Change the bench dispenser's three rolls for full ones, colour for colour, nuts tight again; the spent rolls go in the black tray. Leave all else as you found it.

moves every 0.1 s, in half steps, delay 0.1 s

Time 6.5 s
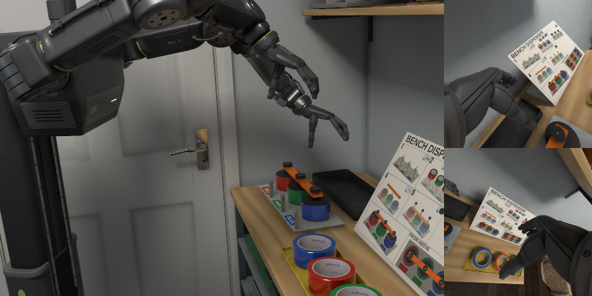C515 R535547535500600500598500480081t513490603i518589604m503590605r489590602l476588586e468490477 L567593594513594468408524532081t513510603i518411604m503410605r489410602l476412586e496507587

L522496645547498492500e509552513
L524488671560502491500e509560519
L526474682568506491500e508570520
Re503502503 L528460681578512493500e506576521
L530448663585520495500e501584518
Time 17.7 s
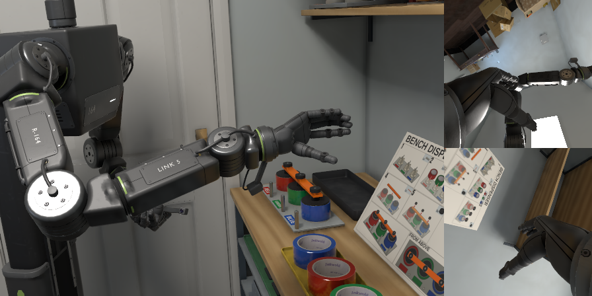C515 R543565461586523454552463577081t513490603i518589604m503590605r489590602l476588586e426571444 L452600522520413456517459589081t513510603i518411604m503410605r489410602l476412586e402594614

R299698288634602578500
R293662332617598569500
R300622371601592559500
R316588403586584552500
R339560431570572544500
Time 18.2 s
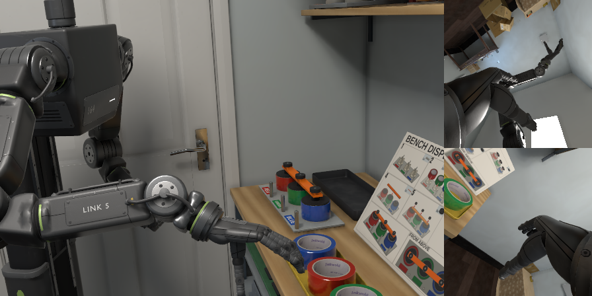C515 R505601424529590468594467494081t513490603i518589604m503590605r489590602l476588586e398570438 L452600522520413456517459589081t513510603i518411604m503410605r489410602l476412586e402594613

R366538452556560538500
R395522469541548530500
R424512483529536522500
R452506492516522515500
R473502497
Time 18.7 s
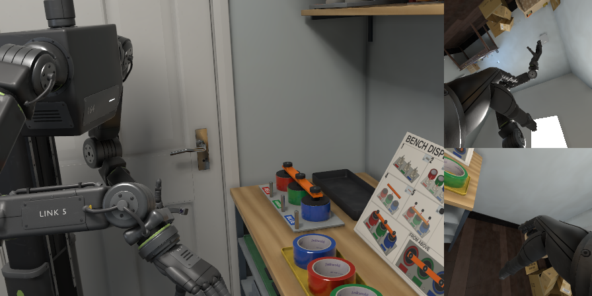C515 R482609417502600494589495455081t513490603i518589604m503590605r489590602l476588586e386565436 L452600522520413456517459589081t513510603i518411604m503410605r489410602l476412586e402594613

R489498500504506504500
hold
hold
hold
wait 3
R498496504
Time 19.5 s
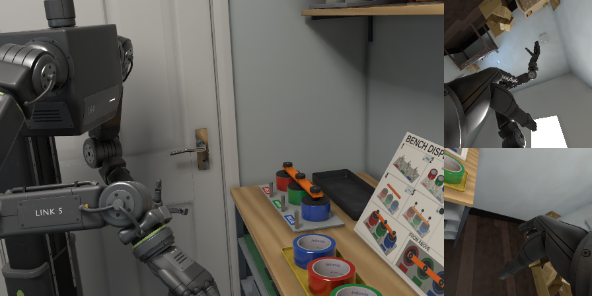C515 R480609416500600497588499452081t513490603i518589604m503590605r489590602l476588586e385565435 L452600522520413456517459590081t513510603i518411604m503410605r489410602l476412586e402594613

hold
hold
R497498503
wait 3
B500500501
B500500505
B501501512
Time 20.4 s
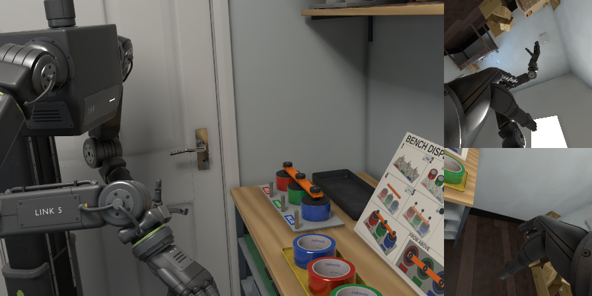C515 R480609417500600497588499452081t513490603i518589604m503590605r489590602l476588586e385564435 L452600522520413456517459590081t513510603i518411604m503410605r489410602l476412586e402594613

B502501520
B502502528
B502502535
B502502542
B503502549
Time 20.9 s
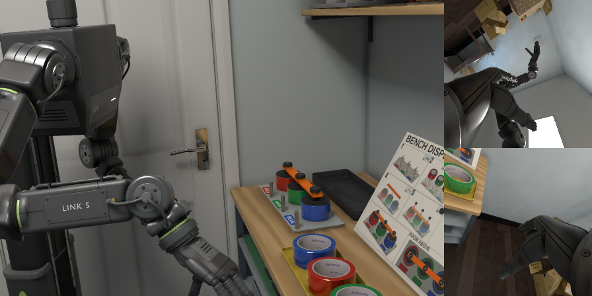C515 R491609424500600497591499459081t513490603i518589604m503590605r489590602l476588586e395564436 L455600527523413458510459591081t513510603i518411604m503410605r489410602l476412586e398594614

B504503555
B504504561
B504504566
B505504571
B505504575
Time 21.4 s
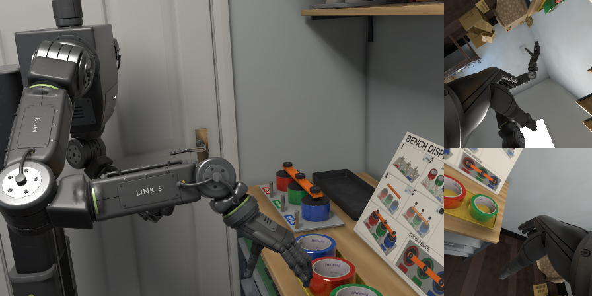C515 R517609448500600497598499478081t513490603i518589604m503590605r489590602l476588586e420564439 L461600541532413463492459591081t513510603i518411604m503410605r489410602l476412586e387594615

B505505580
B505505583
B506505585
B506505587
B506506589
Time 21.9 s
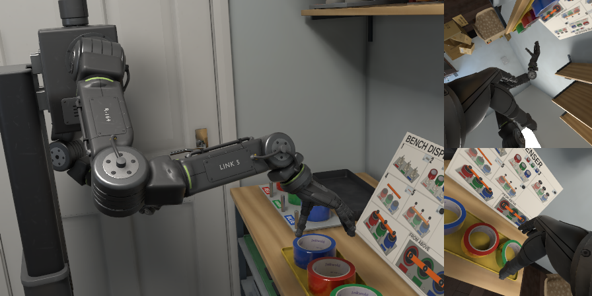C515 R544609489501600497600499506081t513490603i518589604m503590605r489590602l476588586e454564453 L464600562541413474466459585081t513510603i518411604m503410605r489410602l476412586e373594613

B505506590
B505505589
B505505588
B506505587
B506505585
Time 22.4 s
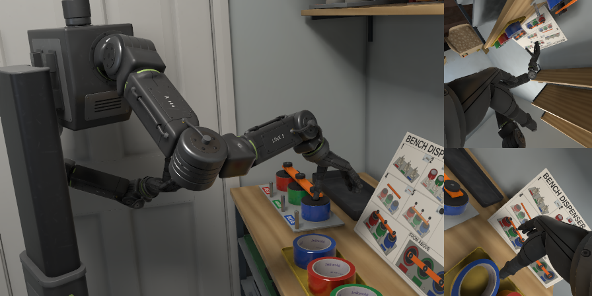C515 R559609541502600498593499537081t513490603i518589604m503590605r489590602l476588586e484564479 L460600586547413488441459570081t513510603i518411604m503410605r489410602l476412586e358594606

B505505582
B505505579
B505504575
B505504571
B504504566
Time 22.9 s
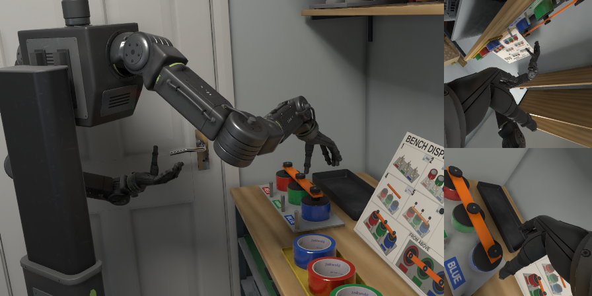C515 R558609592502600498578499562081t513490603i518589604m503590605r489590602l476588586e504564511 L450600606548413502424459550081t513510603i518411604m503410605r489410602l476412586e347594595

B504504560
B503503554
B503503548
B502502541
B502502534
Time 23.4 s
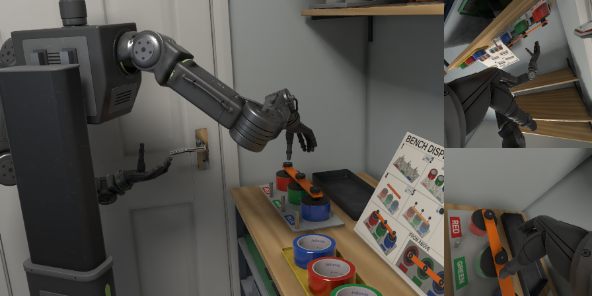C515 R549609626503600499564499577081t513490603i518589604m503590605r489590602l476588586e512564536 L440600618547413512415459533081t513510603i518411604m503410605r489410602l476412586e341594586

B502501526
B502501519
B501501512
hold
hold
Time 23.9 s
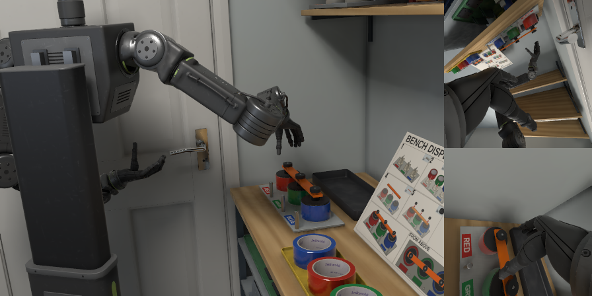C515 R543609640503600499557499582081t513490603i518589604m503590605r489590602l476588586e514564547 L435600622546413516413459526081t513510603i518411604m503410605r489410602l476412586e339594582

hold
hold
hold
hold
hold
Rm500498500
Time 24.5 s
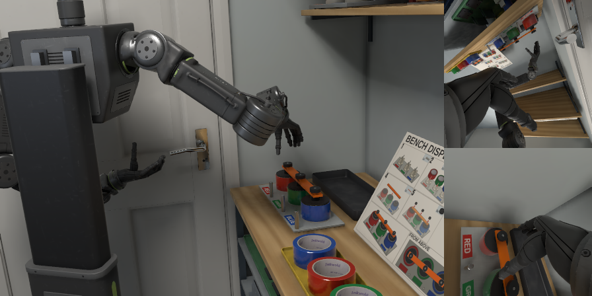C515 R542609640503600499556499583081t513490603i518589604m503590605r489590602l476588586e514564547 L435600622546413516413459525081t513510603i518411604m503410605r489410602l476412586e339594582

Ri498500500m500483498r500489501l500497502
Ri496500500m500460486r500467495l501480506
Ri496500500m501452466r501448474l505453495
Ri497500500m502465461r502457457l506448471
Rm502485471r502476462l504466461
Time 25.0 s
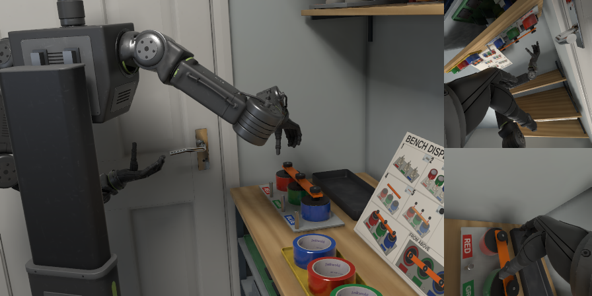C515 R542609640503600499556499583064t513490603i514589604m504544583r490546589l479553589e514564547 L435600622546413516413459525081t513510603i518411604m503410605r489410602l476412586e339594582

Rr501496479l501490469
Rr501499494
Rt500501500i500499500r500500496l500501495
R491504511500498500500t500506501i500494501r500500497
R482510525501496501500t500512501i500489501
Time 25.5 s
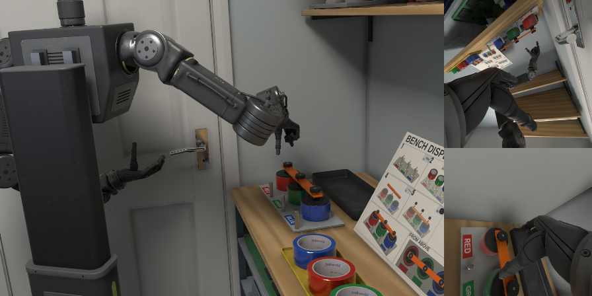C515 R542609640503600499556499583059t513490603i513588604m506536563r492534557l482533551e514564547 L435600622546413516413459525081t513510603i518411604m503410605r489410602l476412586e339594582

R473524544501494504500t500515501i500485501
R467536555501494504500t500513500i500486500
R467546552501494504500t500512500i500489500
R474550540t500512500i500488500m500500499r500500499
R483546523t500502500i500499500
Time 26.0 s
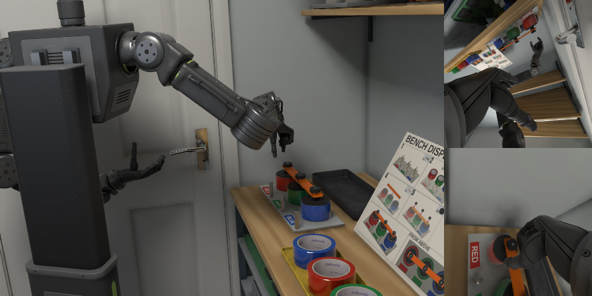C515 R538615649500600499554500584031t513509604i513568605m506536563r492534556l482533550e513569554 L435600622546413516413459525081t513510603i518411604m503410605r489410602l476412586e339594582

R490536509t500508499i500492499
R494522503t500499500i500502500
hold
hold
hold
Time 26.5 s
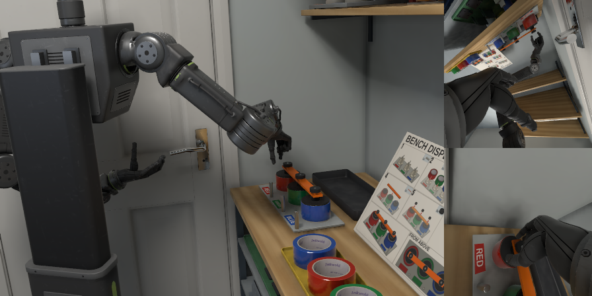C515 R536621651500600500553500585025t513513604i513565605m506536562r492534555l482533550e511572557 L435600622546413516413459525081t513510603i518411604m503410605r489410602l476412586e339594582

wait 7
R497502497
R499506496
R499510496
R499514496
R497514497
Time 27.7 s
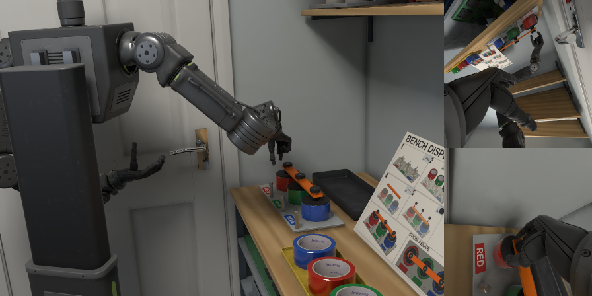C515 R536621651500600500553500585026t513513605i513566605m506536562r492534555l482533550e510572557 L435600622546413516413459525081t513510603i518411604m503410605r489410602l476412586e339594582

R497516497
R497514500
R499512496
R500506492
R502502487
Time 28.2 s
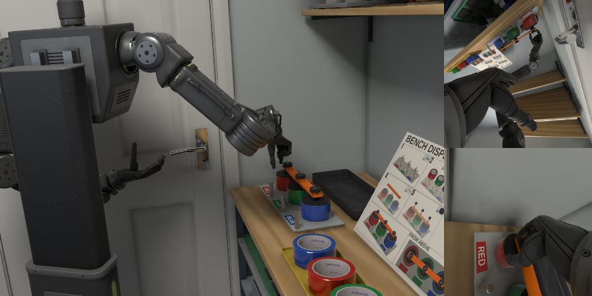C515 R536624650500600500553500585026t513512605i513566605m506536562r492534555l482533550e510573557 L435600622546413516413459525081t513510603i518411604m503410605r489410602l476412586e339594582

R503500486
R505498485
R505498485
R504498483
R502498482i499500500
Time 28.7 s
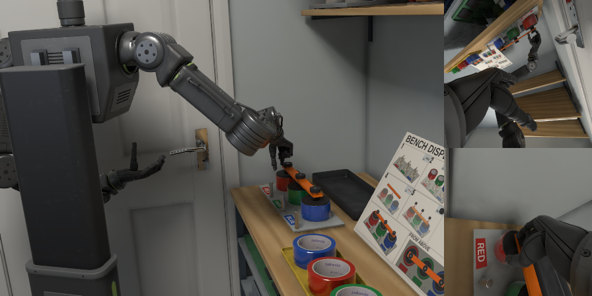C515 R537625648500600500553500585026t513512605i514566605m506536562r492534555l482533550e510573555 L435600622546413516412459525081t513510603i518411604m503410605r489410602l476412586e339594582

R502498479i498500500
R502498479
R505498479i497498500
R509498478i496496500
R500498497500500500500i495495499
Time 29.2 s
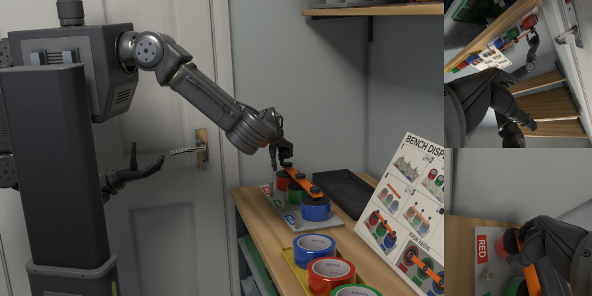C515 R537625646500600500552500585028t513512605i516570606m506536562r492534555l482533550e510572552 L434600623546412516412459525081t513510603i518411604m503410605r489410602l476412586e339594582

R500500500
Ri496501499
R500500503500502500500i497503500
Ri497505500
Ri497506500
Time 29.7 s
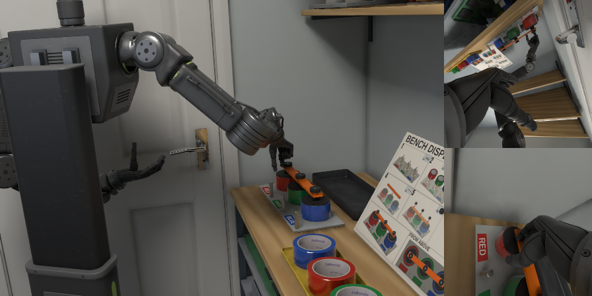C515 R537625645500600500552500586024t513512605i512561605m506536562r492534555l482533550e510571552 L435600622546413516413459525081t513510603i518411604m503410605r489410602l476412586e339594582

Ri498507500
R494498497i498508500
R490498495i498509501
R489498497i499509501
R492498497i499508500
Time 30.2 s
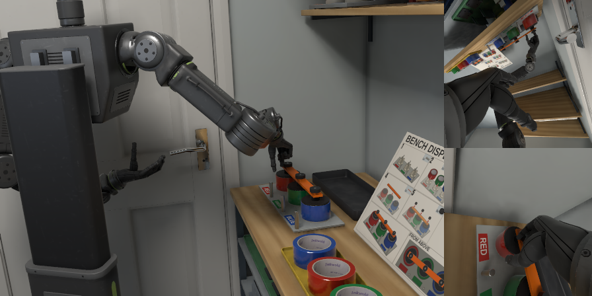C515 R536625645500600500552500585026t513512605i511566605m506536562r492534555l482533550e510572552 L435600622546413516413459525081t513510603i518411604m503410605r489410602l476412586e339594582

hold
Ri500504500
Ri501502500
R497498500
Ri501500500
Ri501497500
Ri501496500
R496498501
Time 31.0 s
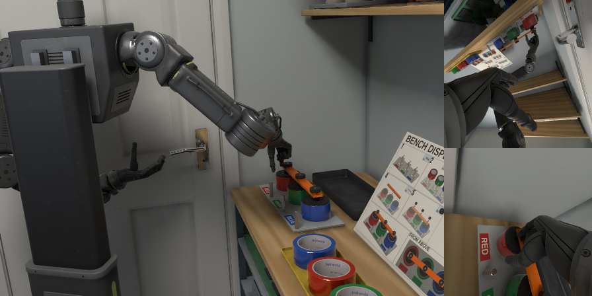C515 R535625645500600500552500585029t513512605i512570605m506536562r492534555l482533550e509572551 L435600622546413516413459525081t513510603i518411604m503410605r489410602l476412586e339594582

Ri500498500
hold
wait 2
R500500500
R506498500
R510498502
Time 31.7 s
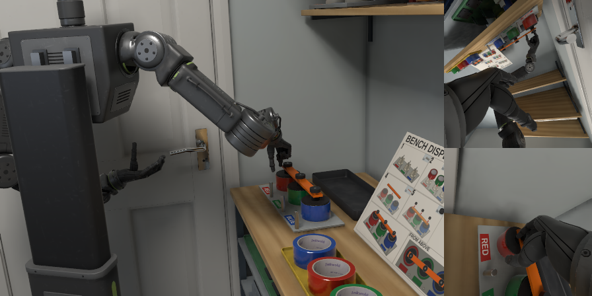C515 R535625645500600500552500585027t513512605i513567605m506536562r492534555l482533550e509572551 L435600622546413516413459525081t513510603i518411604m503410605r489410602l476412586e339594582

R513498502
R511498498
R509498492
R510500488
R512500484i498503500
